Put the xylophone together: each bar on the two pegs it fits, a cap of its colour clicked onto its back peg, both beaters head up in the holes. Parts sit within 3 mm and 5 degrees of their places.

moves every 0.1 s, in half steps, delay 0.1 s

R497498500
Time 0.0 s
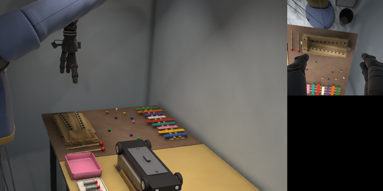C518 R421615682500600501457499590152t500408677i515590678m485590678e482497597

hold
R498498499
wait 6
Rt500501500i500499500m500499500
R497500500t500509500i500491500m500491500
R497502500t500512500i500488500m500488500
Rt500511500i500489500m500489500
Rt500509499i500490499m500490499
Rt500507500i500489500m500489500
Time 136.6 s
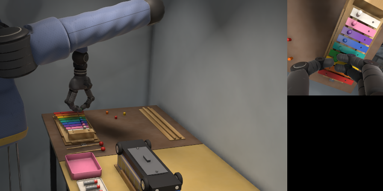C518 R433661683500600500425500434003t500486658i515513661m485509659e507530620

hold
R498510496
R498522495
R498528496
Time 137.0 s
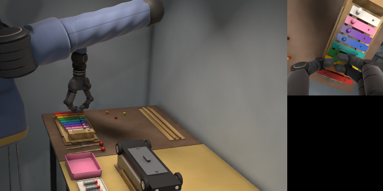C518 R432662683500600500425500434003t500486658i515513661m485509659e506531620

R497524499
R498518501
R498512501
R498506501
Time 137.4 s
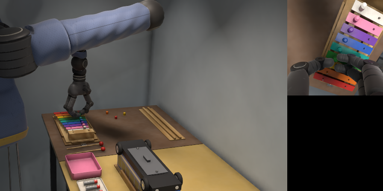C518 R432668683500600500425500434003t500486658i515514661m485509659e507535621

R498502501t500501500i500497498
hold
hold
Rt500502500i500496498
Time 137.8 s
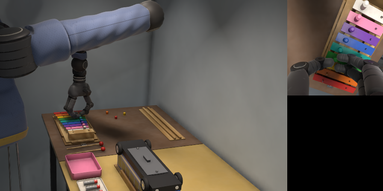C518 R432669683500600500425500434003t500486658i515514660m485509659e507536622

Rt500504498i500494497m500498499
Rt500506497i500493496m500496498
Ri500492496
R498504501
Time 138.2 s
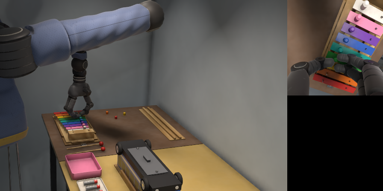C518 R432669683500600500425500434002t500487658i515514660m485508658e507536622

R497510499m500499500
R497514499t500506497i500491496m500499500
R497516499t500508496i500490495m500498499
Rt500508496i500490495m500497498
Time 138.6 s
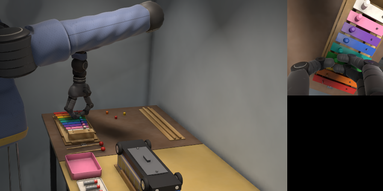C518 R432670683500600500425500434000t500487657i515513659m485505657e507537622

R497510499t500509497i500489496m500496498
Rt500510496i500488495m500496498
Rt500511495i500487495m500496498
Rt500508496i500490496m500498498
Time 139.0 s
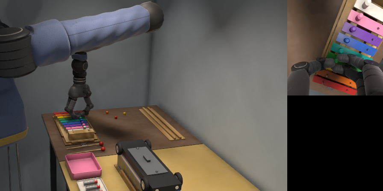C518 R433670683500600500425500434000t500489656i515513658m485502656e507538622

R496502500t500503499i500496499m500500499
R496496500t500499500i500501500m500502500
Rt500497500i500501500m500503501
R497496497t500496500i500502500m500504501
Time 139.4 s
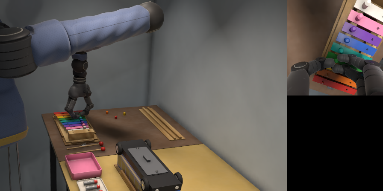C518 R433670683500600500425500434000t500487657i515515659m485503656e507537622

R497482497t500496501i500503500m500505501e502486495
R497470497t500495501i500505501m500511502e501474493
R490466487m500511503e501478493
R484474474t500498501i500501501
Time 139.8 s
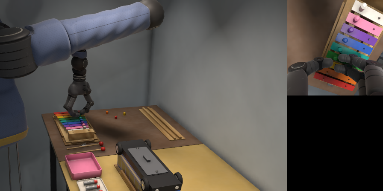C518 R432666683500600500425500434009t500482657i515518659m485511657e507534621

R485492476t500499501i500499501m500505502
R489508485
R492518493
R495520498
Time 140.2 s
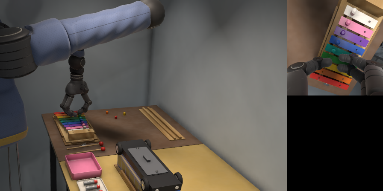C518 R430666678500600500425500434014t500481658i515518660m485517660e507533620

R496520500
R497524497t500498503
R497522497t500497505
hold
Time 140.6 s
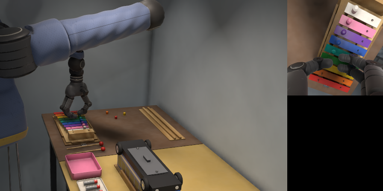C518 R430667679501600501424501435012t500483653i515518660m485517660e507535621

Rt500496507
Rt500495508
R494516496t500494509
R494500496t500494510
R497480499t500493511
R521462517t500493509e510472482
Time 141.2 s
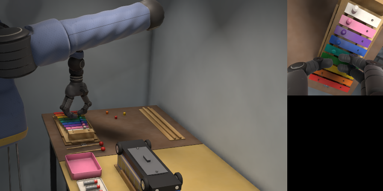C518 R430667679501600501425501434013t500482656i515518660m485517660e507535621

R549454539
R573468559t500502497
R590494571t500504494
R599508578e508508494
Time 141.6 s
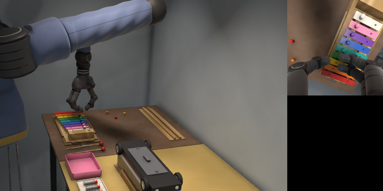C518 R439660686500600500425500434019t500476664i515518660m485517660e509529617

R600510580t500502497e501508502
R598508581e495510509
R597508579e494516511
R598506576e489518518
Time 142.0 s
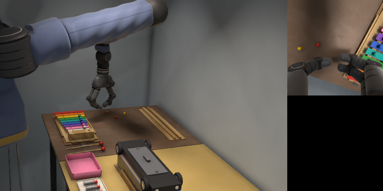C518 R461662702499600499425499434015t500480659i515518660m485517660e509531617

R593508574e484520523
R580514565e481522526
R561520551e484526523
R536524530e489526518
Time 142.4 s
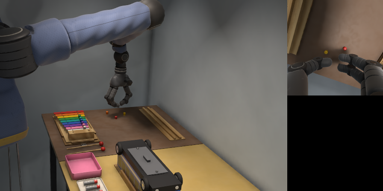C518 R481664717499600499425499434015t500480659i515518660m485517660e506534622

R512526512
R499516503
hold
hold
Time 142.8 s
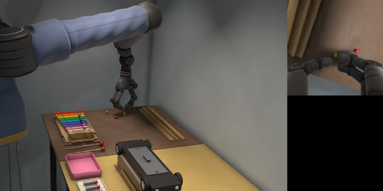C518 R486670721500600500425499434015t500480659i515518660m485517660e505538624

hold
R497514499
R497530499
R497538499
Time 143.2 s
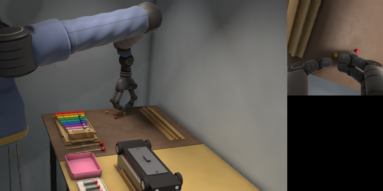C518 R486670722500600500425500434015t500480659i515518660m485517660e505539624

R498530501t500504500i500496500m500496500
R497518499t500505500i500495500
Ri500495500m500495500
Rt500504500i500495500m500495500
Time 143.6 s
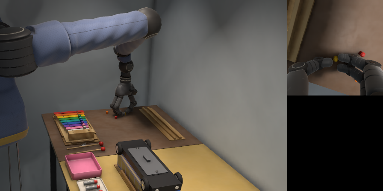C518 R486677722500600500425500434009t500483659i515516660m485515660e505544625

Rt500499500i500500499m500495500
Rt500498500m500495501
Rt500500499i500499499m500499500
Rt500503499i500497500
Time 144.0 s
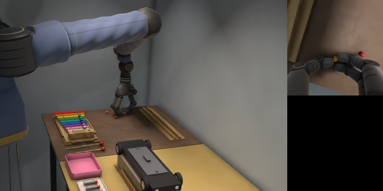C518 R486677722500600500425500434005t500484659i515514660m485510660e505543625

R497494499t500504498i500496499m500500498
R497480499
R497458499i500496498m500499499
R489428496
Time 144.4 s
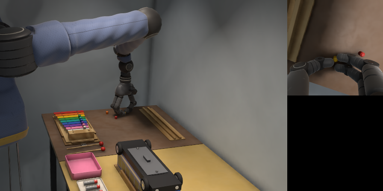C518 R486676722500600500425500434003t500485658i515513660m485509659e505543625

R477410488e500446487
R445424470e503450483
R411458450e505472487
R394486441e505490491
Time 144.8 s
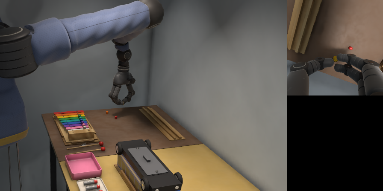C518 R481661719500600501425501434003t500485658i515513660m485509659e506532621

R391496440e503498497
R390500438e499504503
R389500439e493506510
R390502438e489508514
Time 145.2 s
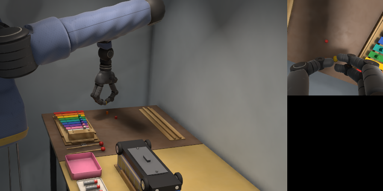C518 R458659706501600501425501434003t500485658i515513660m485509659e507529619

R395502442e486510517
R409502449e486508517
R426502459
R450504472
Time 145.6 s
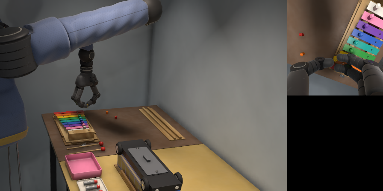C518 R437660694501600501425501434003t500485658i515513660m485509659e504530623

R470510483
R486506493
hold
hold
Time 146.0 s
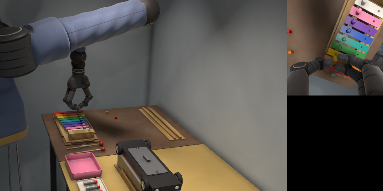C518 R430661690500600500425500434003t500485658i515513660m485509659e503531625

hold
R497512499
R497524497
R498526496
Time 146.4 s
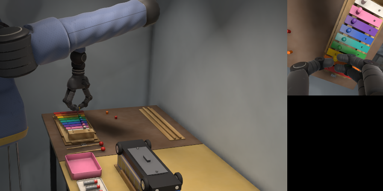C518 R430662690500600500425500434003t500485658i515513660m485509659e503532625

R499522498
R498520501
R496516500
R496508500t500502500i500495497
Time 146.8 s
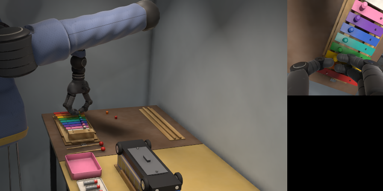C518 R430668690500600500425500434003t500485658i515513660m485509659e503536626

hold
R498498501
hold
Rt500503499i500494497m500499500
Rt500508496i500491495m500495498
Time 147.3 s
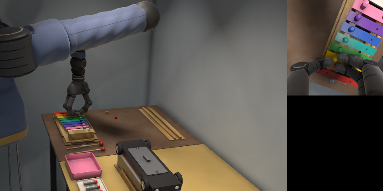C518 R430669690500600500425500434003t500485659i515513660m485509659e503537626

Rt500513493i500487492m500492495
Rt500513492i500486491m500492495
Rt500513492i500484491m500494497
R497504499t500510495i500486493m500499501
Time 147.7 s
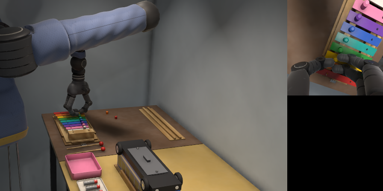C518 R430669690500600500425500434000t500487658i515514660m485502655e503537626

R497510499t500506497i500488495m500503503
R497514499i500489495
R497518499t500507497i500488494m500502501
R496516500t500509496i500487493m500499499
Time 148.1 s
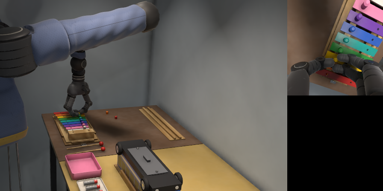C518 R430670690500600500425500434000t500487658i515514660m485503657e503538626

R496514500t500511494i500487496m500497498
Rt500513493i500486495m500496498
Rt500514492i500485494m500496497
Rt500510495i500488496m500498499
R495504498t500503498i500495499m500501500
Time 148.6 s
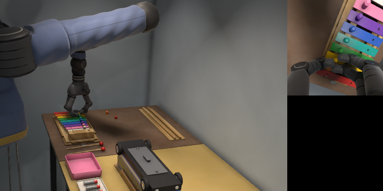C518 R430670690500600500425500434000t500487657i515515659m485501655e503538626

R495498498t500499500i500500501m500502501e501494497
R496496500t500498500i500502500m500503501e501494497
R496494500t500496500i500504500m500504500
R497478499t500495500i500505499m500505500
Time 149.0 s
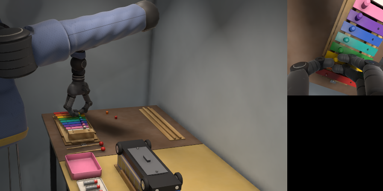C518 R430670690500600500425500434001t500485658i515516660m485503656e502537626

R503460503t500495500i500505500m500512502
R525454526t500497500i500501500m500512503
R551460554t500499501i500499501m500510503
R574480576m500505502e499490498
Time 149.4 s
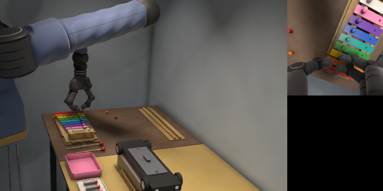C518 R434662694500600500425500434014t500481658i515520659m485514658e503533625

R585502586e494502507
R588512592m500501501e488514517
R584514589e485520520
R572518575e483522521
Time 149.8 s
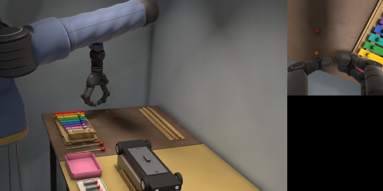C518 R450662709499600499425499434015t500481659i515519660m485517660e502532626

R555522558
R531526534
R511526515
R501516502
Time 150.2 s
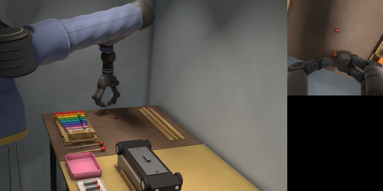C518 R462668722499600499425499434015t500481659i515518660m485518660e498537630

hold
R497498499
hold
hold
hold
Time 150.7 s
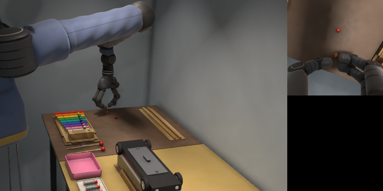C518 R463669722500600500425500434015t500481659i515518660m485518660e498538630

R497508499
R497518499
R496528500
R496528502
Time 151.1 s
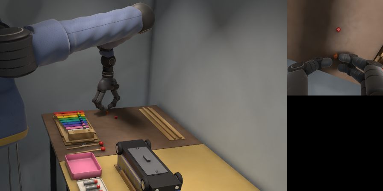C518 R463672722500600500425500434015t500481659i515518660m485518660e498540630

R497524499
R497516499t500504500i500496500m500496500
R497508499t500505500i500495500m500495500
Rt500505500i500495500
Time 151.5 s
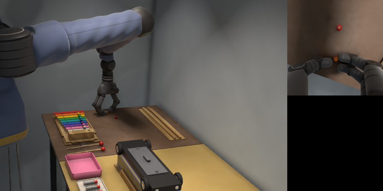C518 R463677722500600500425500434012t500482659i515517660m485516660e498543631

Rt500504500i500495500m500495500
Rt500499500i500500499m500495500
Ri500501500m500495500
Rt500500499i500499499m500501500
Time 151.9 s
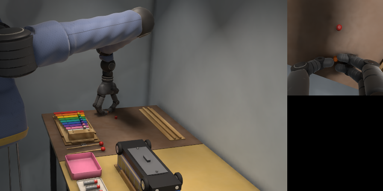C518 R463678722500600500425500434005t500485659i515514660m485510660e498544631

Rt500503498i500497499m500500499
R497494499t500504498i500496499m500500499
R497478499
R497454499
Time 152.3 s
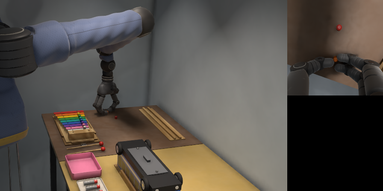C518 R463677722500600500425500434003t500486658i515514660m485510659e498544631

R487422491e500452491
R470406478i500496498e502442486
R439428458e506456484
R409466436e503480492
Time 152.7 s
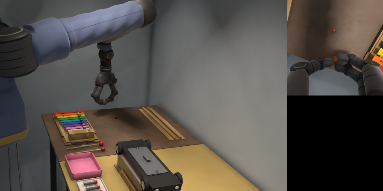C518 R459661719500600501425501434003t500486658i515514660m485509659e499534628

R395492425e501496497
R395500425e497504503
R408502432e494508507
R422502445e492508510
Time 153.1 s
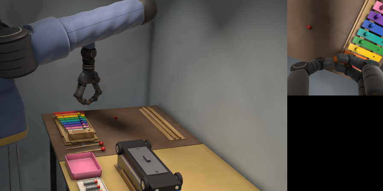C518 R438659704501600501425501434003t500486658i515514660m485509659e500531627

R445508461
R466510478
R484508490
hold
